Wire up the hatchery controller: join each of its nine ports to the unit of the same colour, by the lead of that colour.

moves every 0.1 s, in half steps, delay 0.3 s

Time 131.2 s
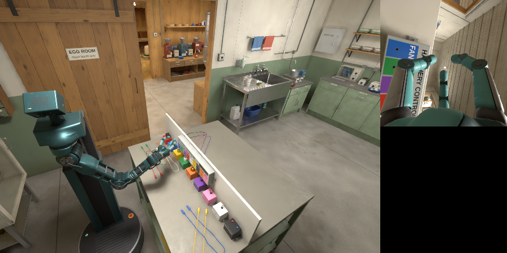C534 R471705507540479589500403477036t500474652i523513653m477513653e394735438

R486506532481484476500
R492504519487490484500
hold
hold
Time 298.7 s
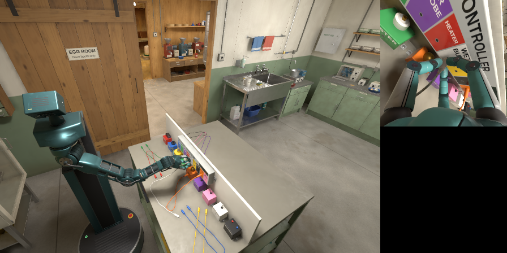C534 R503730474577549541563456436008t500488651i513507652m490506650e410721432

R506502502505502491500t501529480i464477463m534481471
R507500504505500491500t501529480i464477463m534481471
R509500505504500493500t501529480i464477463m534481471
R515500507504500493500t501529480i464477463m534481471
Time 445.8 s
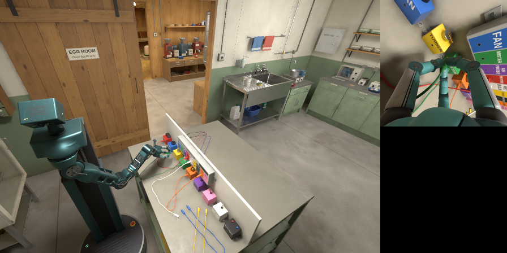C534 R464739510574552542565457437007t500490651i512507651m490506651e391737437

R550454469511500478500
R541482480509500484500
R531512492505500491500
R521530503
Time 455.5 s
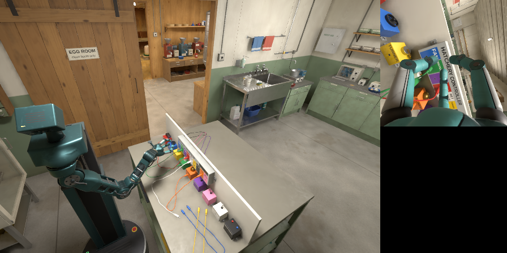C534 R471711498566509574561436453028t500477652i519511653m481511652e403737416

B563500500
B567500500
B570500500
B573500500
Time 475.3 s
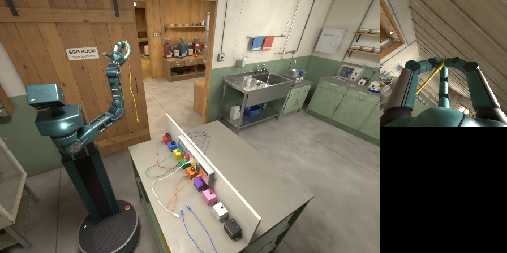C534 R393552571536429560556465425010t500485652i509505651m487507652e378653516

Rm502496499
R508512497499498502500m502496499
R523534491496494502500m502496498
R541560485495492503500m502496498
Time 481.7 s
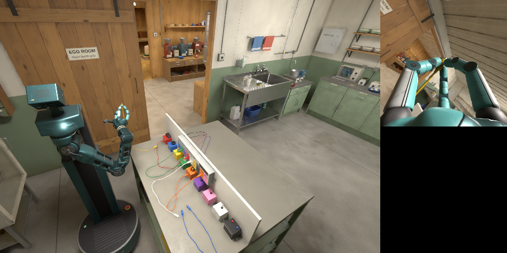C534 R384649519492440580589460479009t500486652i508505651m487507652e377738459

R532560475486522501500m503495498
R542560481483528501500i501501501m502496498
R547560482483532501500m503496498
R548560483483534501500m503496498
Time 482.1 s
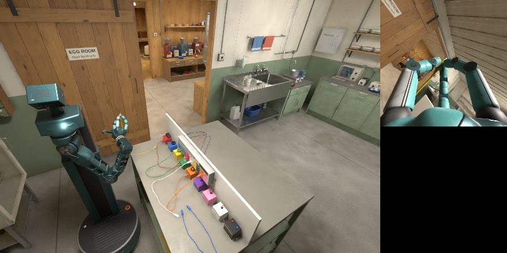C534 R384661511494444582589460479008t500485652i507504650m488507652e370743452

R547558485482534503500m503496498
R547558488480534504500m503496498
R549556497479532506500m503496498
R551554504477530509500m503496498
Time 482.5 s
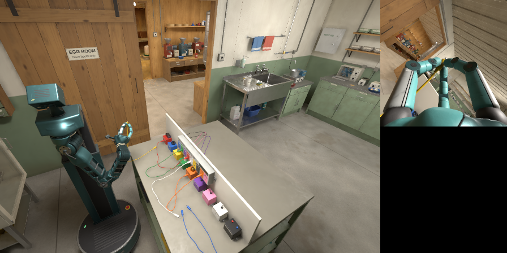C534 R396676507516455588582457463009t500485652i508505651m488507652e360747446

R553552511477528512500m503496498
R552552516477526515500m503496498
R553550519477526515500m503496498
R554550517477528515500i499500500m504495498
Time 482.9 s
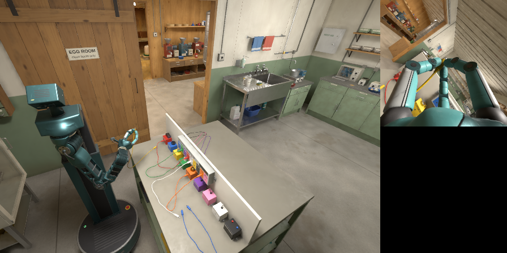C534 R406687506535468588575454453009t500485652i508505651m488507652e357748446

R554550517476528516500m504495498
R554550517477526517500i499499499m504495497
R554550520479526516500m504495497
R554550520479524516500m504495497
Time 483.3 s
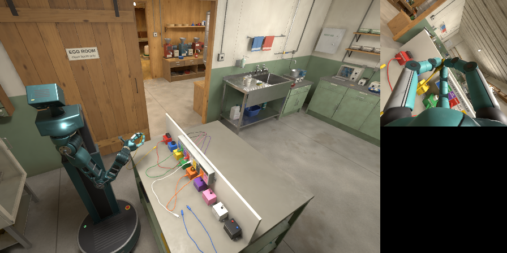C534 R419700510557490582569453446009t500485652i508505651m488507652e357748448

R551550520479520516500m504495498
R550552519482518518500m504495498
R547552519483516520500m504495498
R547552519485514521500m504495497
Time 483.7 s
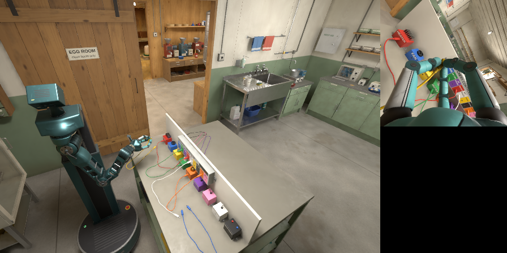C534 R431711514571509570565451441008t500485652i507504650m488507652e360747452

R547552519486512520500m504495497
R548552520486512520500m503495498
R548552520486512520500m504495498
R547552519485512521500m504495498
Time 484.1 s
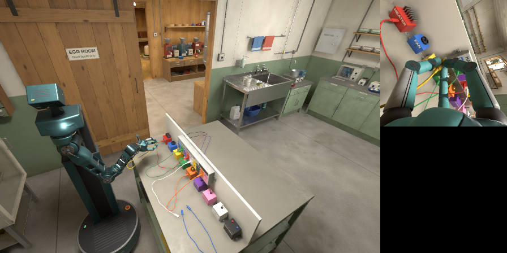C534 R442723518575528560565453440008t500485652i507504650m488507652e366744457

R547552519485512521500t501504498m504495497
R547550519486512520500m504495497
R541544517489510517500m503495497
R532536514491508513500t501504499m503495498
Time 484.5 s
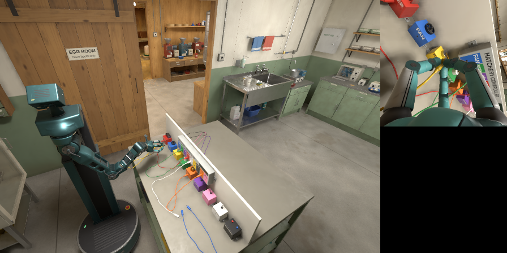C534 R452735522575545549566456439008t500485652i507504650m488507652e373740462

R519520508494504508500m503495498
R506506502497502503500m503495498
R500500500t500503499i501501501m503496498
Rm503496498
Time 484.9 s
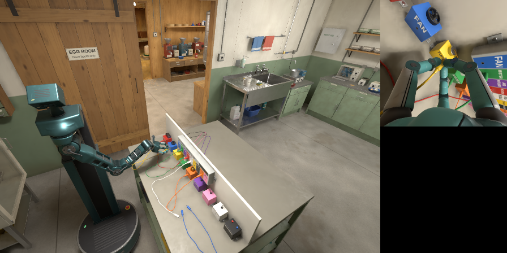C534 R460744525572556541567459438008t500485652i507504650m488507652e377736466

Rm503496498
Rm503496498
Rm502496498
Rm502496498
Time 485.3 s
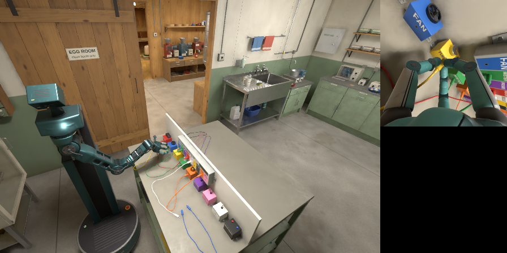C534 R460744525572557539567459438009t500485652i508504650m488507652e378735466

Rm502496498
R503500503m503496498
R509502505m503496499
R521506510m503496499
R531508516m503496498
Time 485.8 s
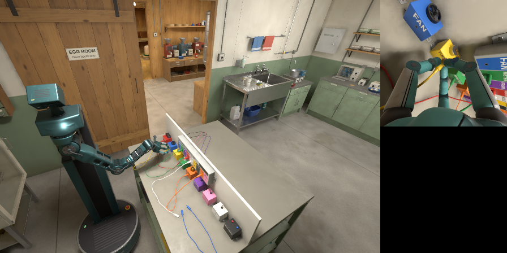C534 R460745525572557540567459438009t500485652i508504650m487507652e378735466

R536510520m503496498
R536512520m503496498
R531512516m502496498
R524512512m502496498
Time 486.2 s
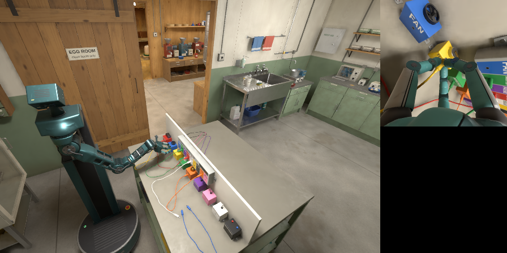C534 R465746528572557540567459438009t500485652i508505650m488507652e382732468

R515510507m502496498
R507506504m502496498
R502506501m502496498
R500508500m502496499
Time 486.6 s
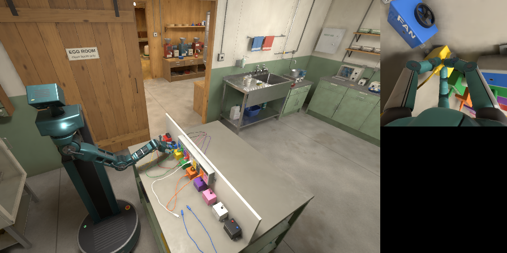C534 R472749531572557539567459438009t500485652i508505650m487507652e385728470

R500510500m502496499
R500510500m503496499
Rm503496498
Rm503496498
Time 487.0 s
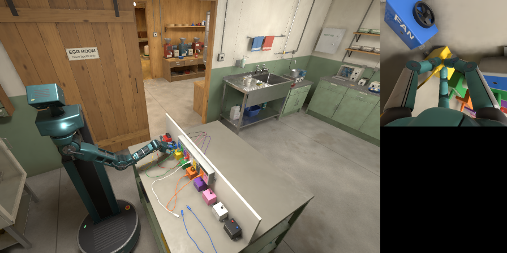C534 R472750532572557540567459438009t500485652i508505650m487507652e385728470

Rm503496498
Rt500502499m502496498
R497508497t500501500m501498500
R493510496t500499500m499500500
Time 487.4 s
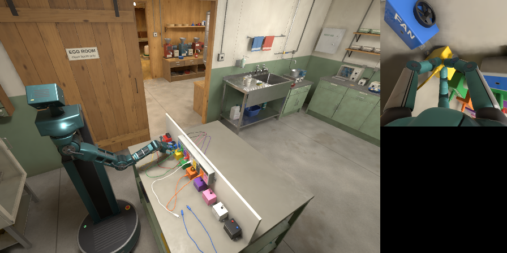C534 R472751532572557540567459438009t500486652i508505650m487507652e385728470

R491514495i501501500
R491516495t500497500i502501500m498501500
R493516496t500497500i503502500m497501500
R497512497t500498500
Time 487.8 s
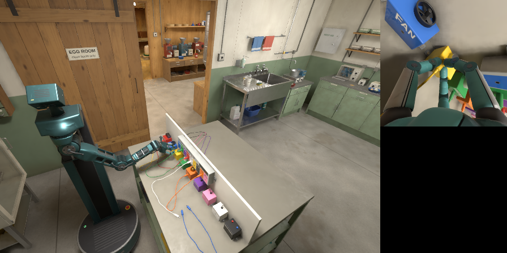C534 R471751531572556540566459438009t500486652i508505651m487508652e384729470

hold
Ri498499499m498501501
Ri497498498
Ri496498498m500500501
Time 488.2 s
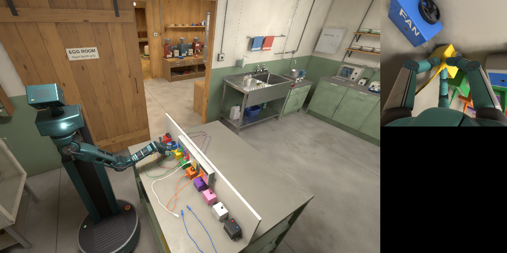C534 R471753531572557540567459438016t500483652i513508652m485509652e383730469

Ri496497498m501500500
Ri495497498
hold
Ri494497498
hold
Rt500504500i501501501m505497500
R498502499i502501501
Rt500504500i502501501
Rt500500501m505497499
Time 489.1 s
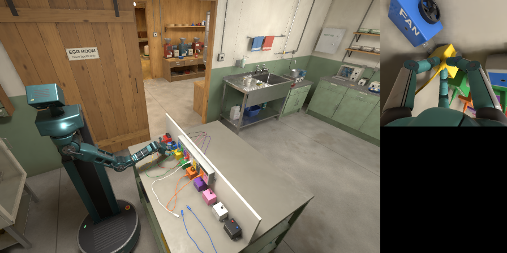C534 R471753531572557540567459438017t500482652i513507651m484509653e383730469

R500498500t500505498i493496497m507496496
Rt500510494i486492492m513492491
R497494500t500512493i485491491m514492491
R494492498i486492492m513493492
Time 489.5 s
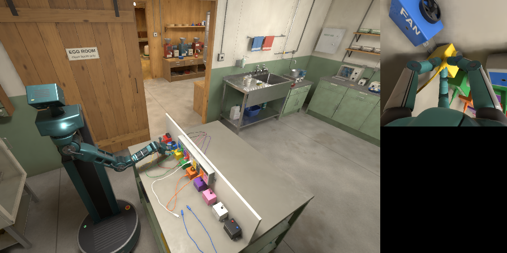C534 R470753531572557540567459438013t500485653i515508652m488507653e383730469

R487490494t500509496i487492493m512493493
R478486486
R467488483
R460494479
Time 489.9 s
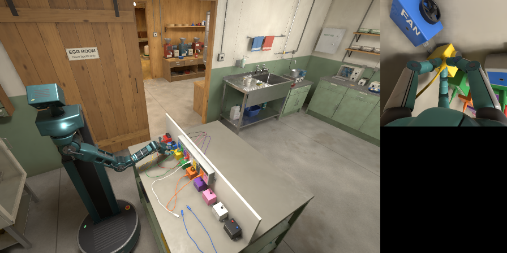C534 R469752530572557540567459438009t500487651i512507651m490506651e382731469

R466498481
R482500490
hold
hold
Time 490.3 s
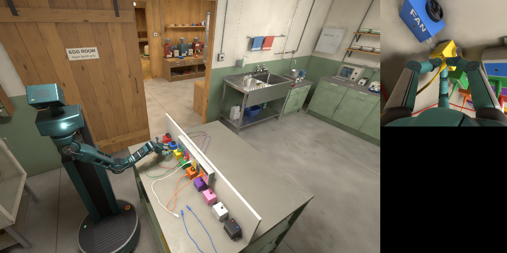C534 R462750526572557540567459438009t500487652i512507652m490506652e377736466

hold
hold
hold
hold
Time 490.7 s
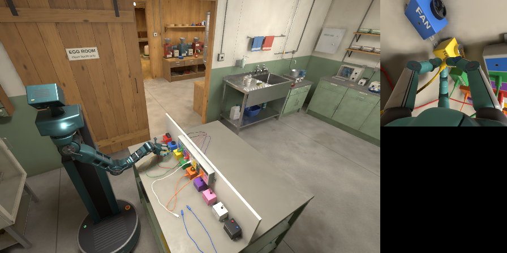C534 R461750526572557540567459438009t500487652i512507652m490506652e377736466

hold
R504518495505498491500t500516491i480487486m519489487
R508536488510498482500t500522486i474484479m526485480
R507546480512500476500t500523485i472482477m528484478
R508544478514500475500t500521487i473483479m526485480
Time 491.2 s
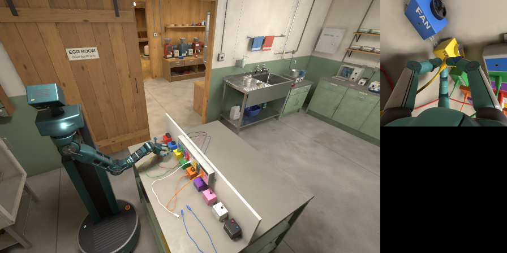C534 R461750526572556540567459438009t500487652i512507652m490506651e376737465

R507544482512500476500i474483479
R506540484510500479500i473483479
R503526490506502487500
hold
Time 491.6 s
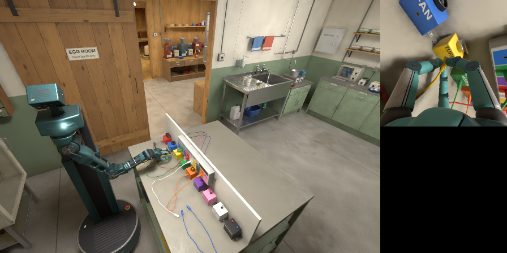C534 R463759522580540545560454434007t500488651i512507651m491505651e368743459

hold
hold
hold
R504498501
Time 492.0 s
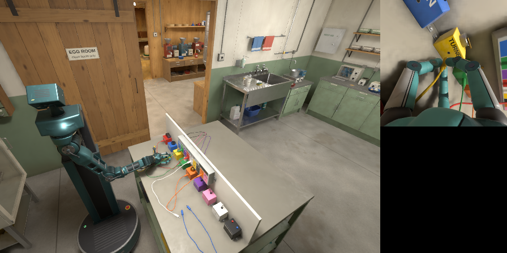C534 R464763521583532546556452432007t500488651i512507651m491505651e365744458

R509498505
R515500507500502500500i473483479
R515500510499504502500i473483479
R513500509i473483479
R513498506500502500500i473483479
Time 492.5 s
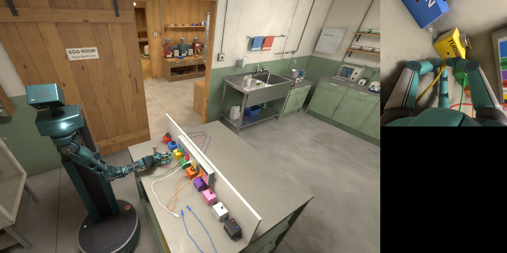C534 R465763521583532546556452432007t500488651i512507651m491505651e366744458

R512500505i473483479
R509500505i473483479m526486481
R509500505i473483479
R509500505t500523485i470481474m529484476
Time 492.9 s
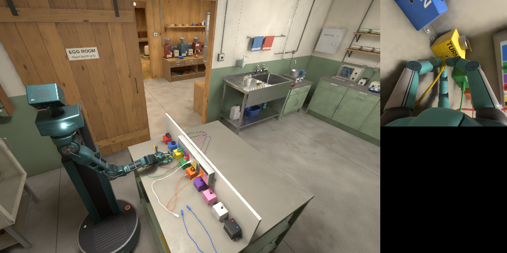C534 R469763523584532544554452431007t500488651i512507651m491505651e369742460

Rt500526483i467480470m532482473
Rt500529480i464478465m535480468
Ri465478466
Ri465478466m535481469
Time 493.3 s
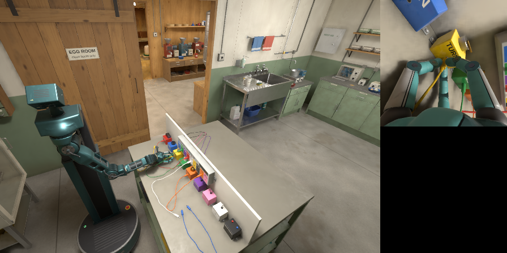C534 R469763524584533544554453431007t500488651i511507651m491505651e370741461

Ri465478465
R510500503
R515500505
hold
R512500505
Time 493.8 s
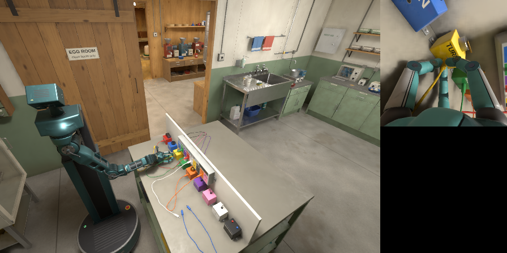C534 R469763524584533544554453431006t500489650i511507651m491505651e370741461

hold
hold
hold
R513500506503500497500
